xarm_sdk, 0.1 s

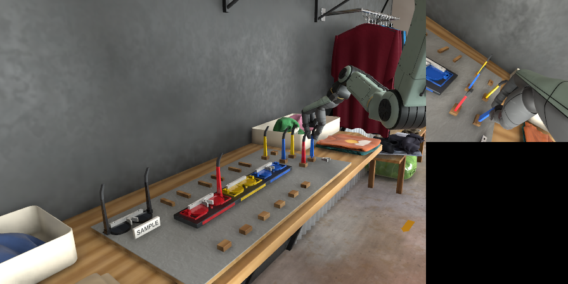R 626 -184 121, 6 0 -100, 97 25 6, 0, tips 19 43 148, 23 66 151, 8 52 84, -13 49 74. Base. Camera -265 715 436, 86 -44 -26, -47 -88 -5
arm.set_servo_cartesian([626.1, -183.6, 120.8, 176.8, 0.5, 104.3])
arm.set_gripper_position(0)
arm.move_thumb(19.1, 42.7, 148.2)
arm.move_index(23.1, 65.7, 150.5)
arm.move_middle(7.9, 52.3, 83.9)
arm.move_ring(-13.2, 48.6, 74.0)
base.move(0.0, 0.0, 0.0)

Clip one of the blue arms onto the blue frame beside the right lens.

arm.set_servo_cartesian([626.2, -183.7, 132.7, 176.8, 0.5, 104.4])
arm.set_gripper_position(1)
arm.move_thumb(21.5, 61.2, 141.5)
arm.move_index(25.9, 46.4, 142.4)
arm.move_middle(7.8, 52.3, 79.9)
arm.move_ring(-13.2, 49.6, 71.0)
